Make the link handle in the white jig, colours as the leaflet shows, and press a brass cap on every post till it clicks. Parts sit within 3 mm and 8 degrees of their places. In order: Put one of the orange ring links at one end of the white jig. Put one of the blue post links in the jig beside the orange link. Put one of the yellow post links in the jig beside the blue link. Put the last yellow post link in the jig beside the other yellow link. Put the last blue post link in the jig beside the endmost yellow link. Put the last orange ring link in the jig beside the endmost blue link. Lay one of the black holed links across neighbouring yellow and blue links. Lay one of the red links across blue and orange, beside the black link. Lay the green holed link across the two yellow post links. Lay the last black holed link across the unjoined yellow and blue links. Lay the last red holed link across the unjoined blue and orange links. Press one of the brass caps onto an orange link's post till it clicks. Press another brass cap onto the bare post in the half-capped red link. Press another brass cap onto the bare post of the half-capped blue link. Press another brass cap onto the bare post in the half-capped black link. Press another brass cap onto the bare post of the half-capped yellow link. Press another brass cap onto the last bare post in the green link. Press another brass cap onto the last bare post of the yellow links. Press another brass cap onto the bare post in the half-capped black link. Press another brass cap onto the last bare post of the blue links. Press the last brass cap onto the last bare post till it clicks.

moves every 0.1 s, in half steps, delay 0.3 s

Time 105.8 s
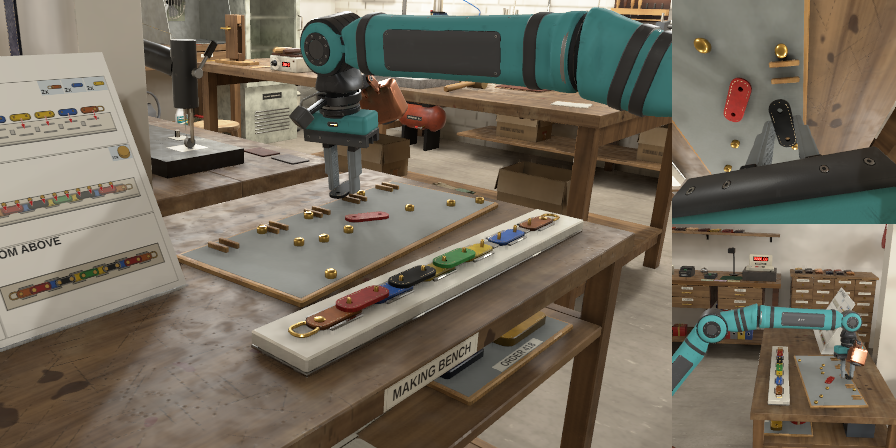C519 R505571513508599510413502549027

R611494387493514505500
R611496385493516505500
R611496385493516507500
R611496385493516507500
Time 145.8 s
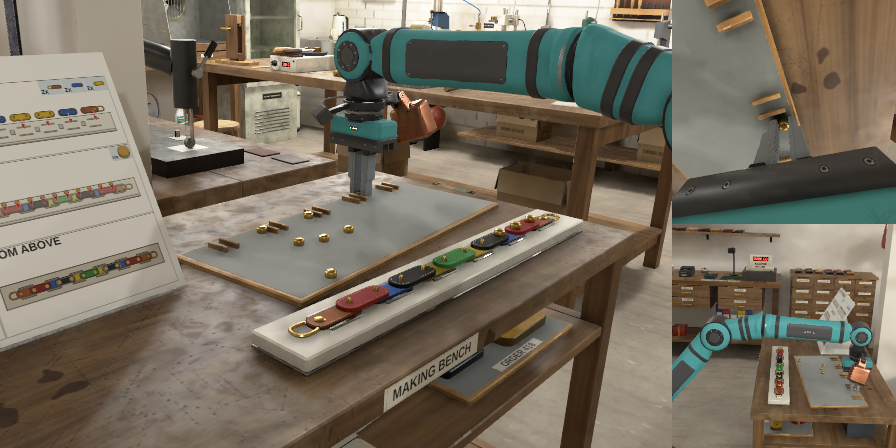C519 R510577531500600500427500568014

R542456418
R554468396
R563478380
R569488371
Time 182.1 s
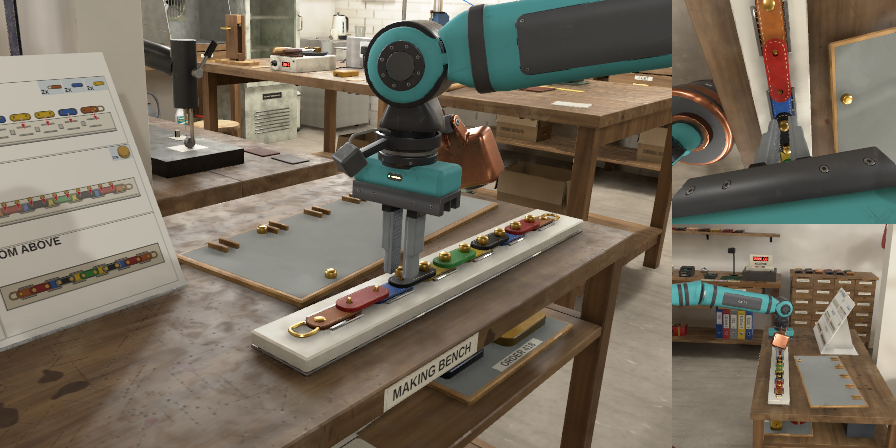C519 R519573428500600500420500560014

R502514500
hold
hold
hold
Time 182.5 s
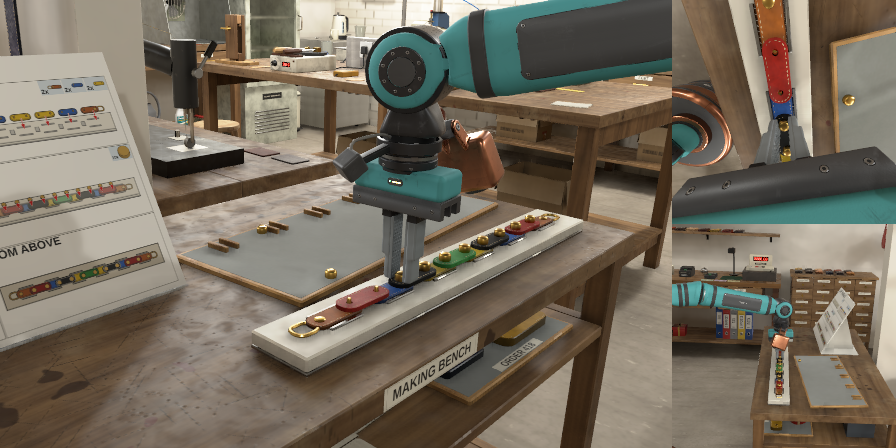C519 R519573428500600500420500560014

R502504498
R502498498500500500511
hold
hold
R502494498
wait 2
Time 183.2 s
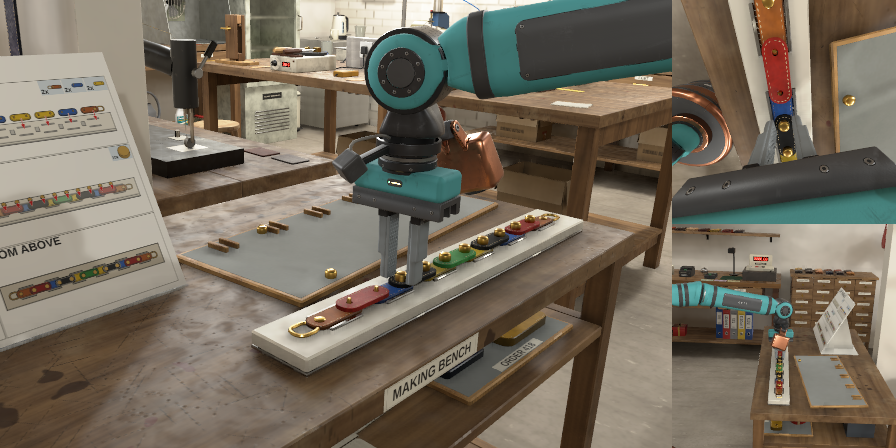C519 R518574428500600500420500560025

hold
R502488500
R498478502
R481472515
R456474528
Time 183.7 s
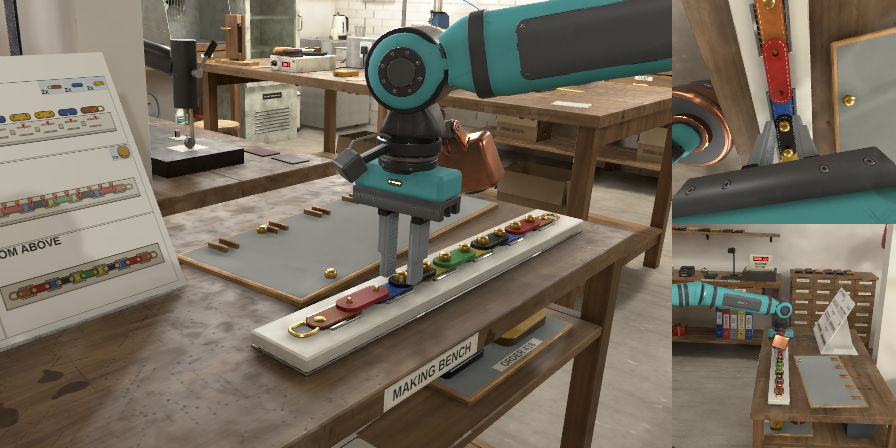C519 R519573428500600500420500560025

R423484551
R400494565
R401506563
R417514554
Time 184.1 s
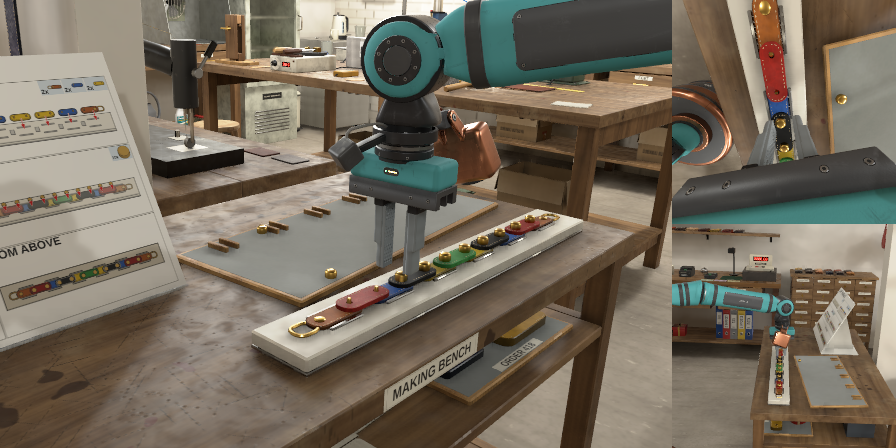C519 R515570430500600500420500560025

R447512533
hold
hold
R498500502
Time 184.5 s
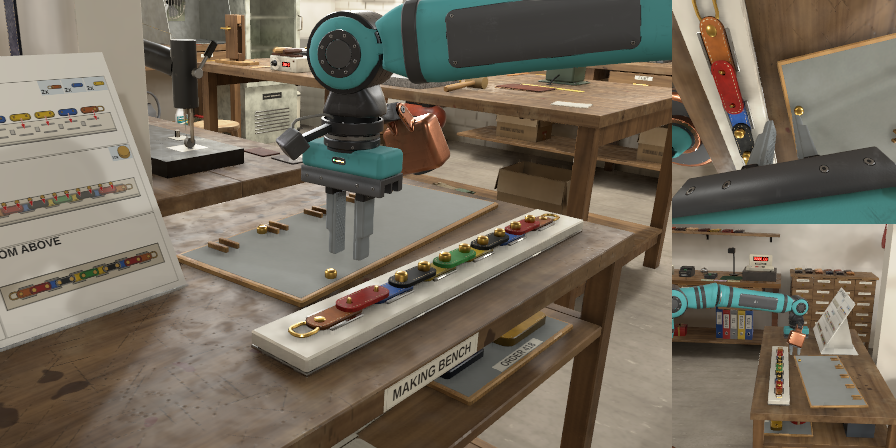C519 R501571439500600500420501560025

hold
hold
R502498500
R502500500
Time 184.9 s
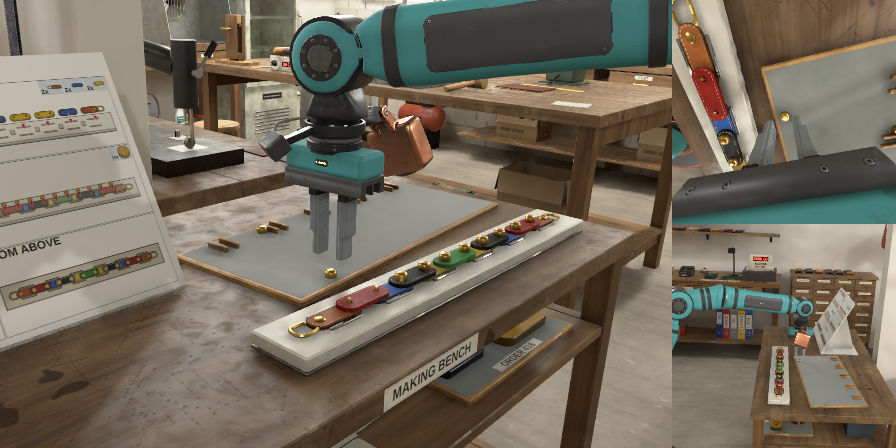C519 R499572440500600500420500560025

R502512500
R502524500
R502532500
R502530498
R502522498
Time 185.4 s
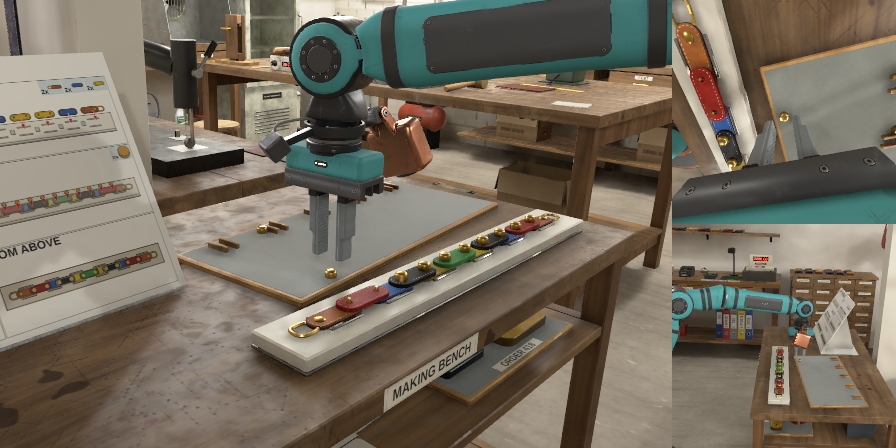C519 R499573441500600500420500560025

R502514498
hold
hold
hold
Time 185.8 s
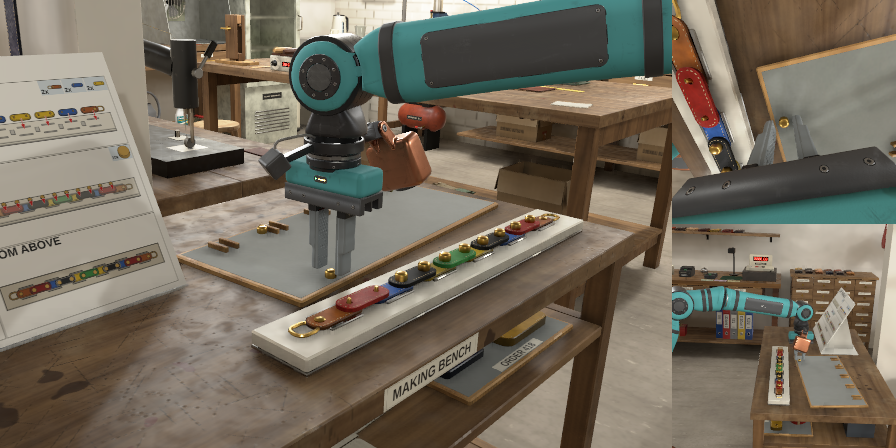C519 R499578441500600500420500560025

R502498500500500500475
hold
hold
hold
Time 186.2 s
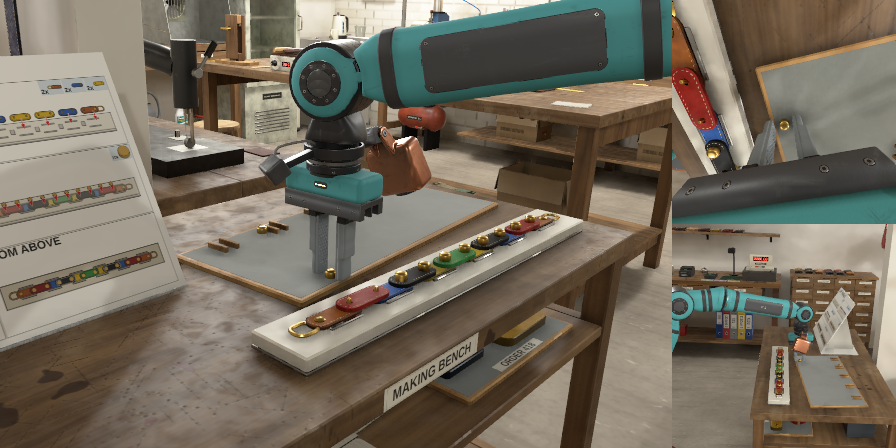C519 R499578441500600500420500560013

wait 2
R500486498
R503474496
R511458484
R522450468
R535452445
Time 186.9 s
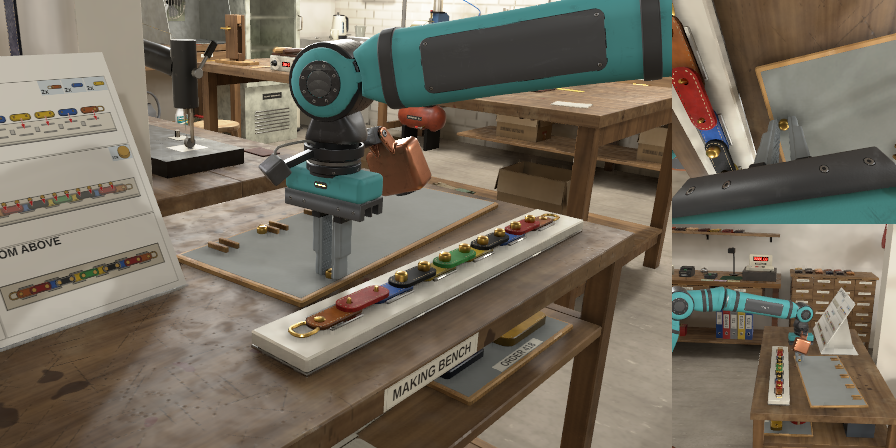C519 R499578441500600500420500560014

R544458427
R553472414
R555482413
R549494424
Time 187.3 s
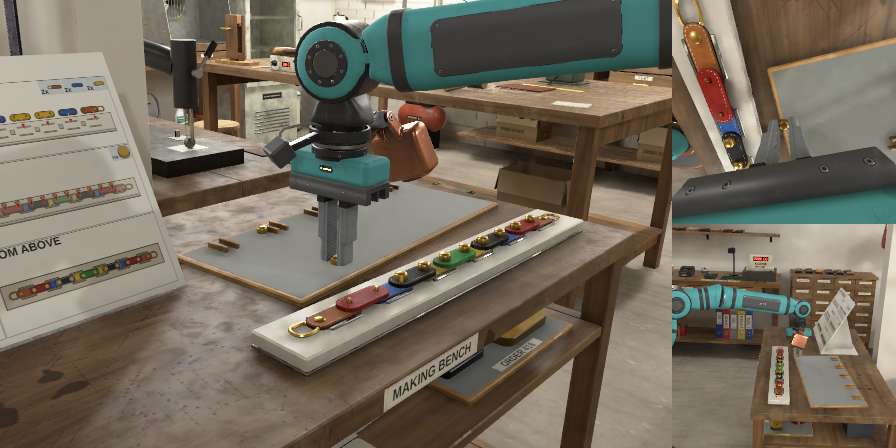C519 R501571436500600500420500560014

R538500438
R525502462
hold
R508498491
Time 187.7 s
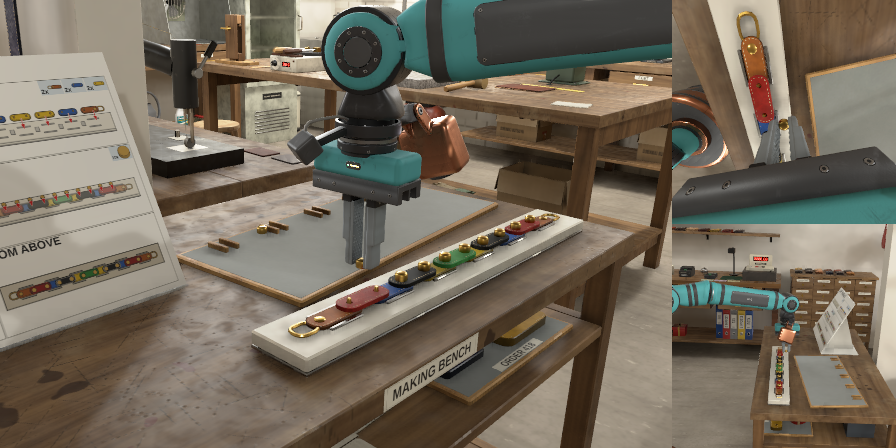C519 R509569424500600500420500560014

hold
hold
hold
hold
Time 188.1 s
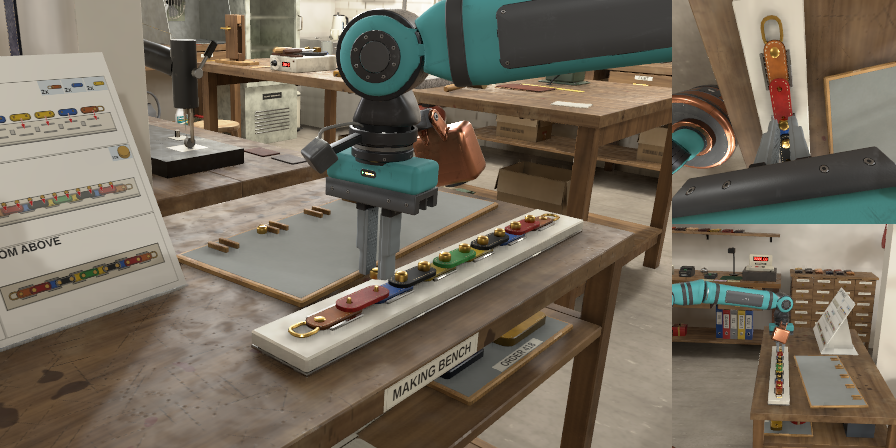C519 R511569420500600500420500560014

R502502500
R502506500
R502510500
R502512498
R502512498
R502512498
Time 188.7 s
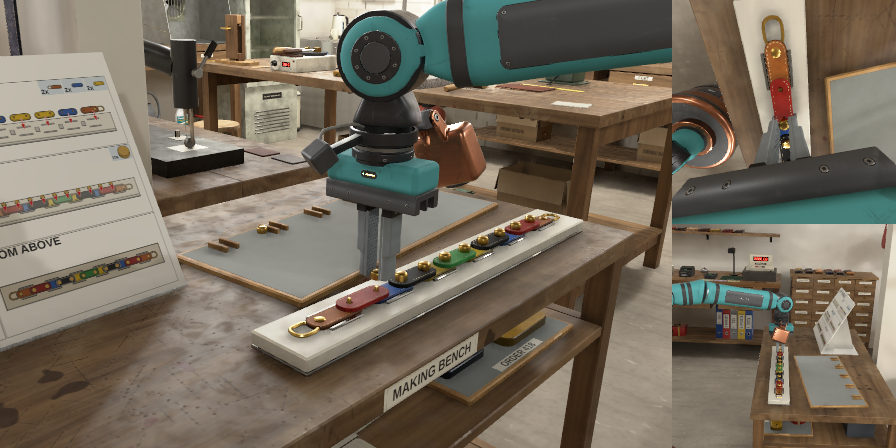C519 R511570420500600500420500560014

R502512500
R502512500
R502512500
R502512500
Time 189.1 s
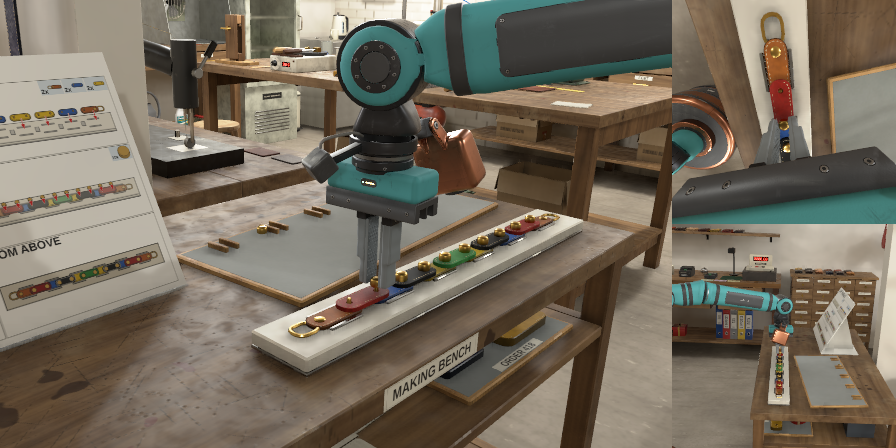C519 R511572420500600500420500560014

R502514500
hold
hold
hold
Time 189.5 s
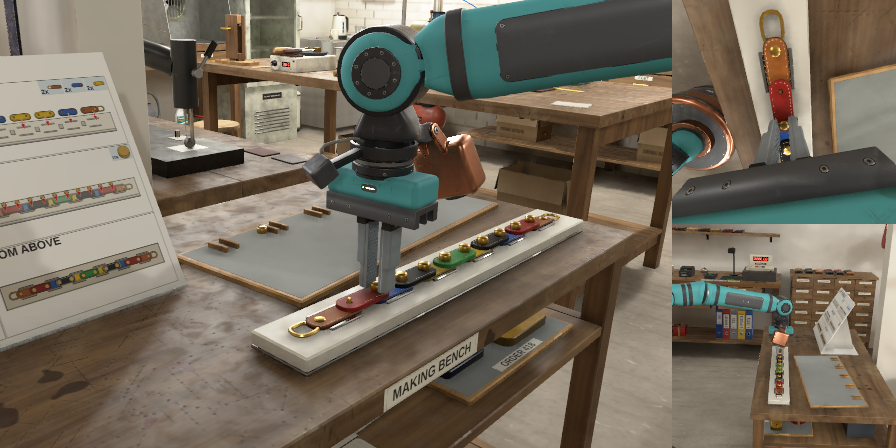C519 R511573420500600500420500560014

R502504500
R502498500500500500511
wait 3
R502494498
hold
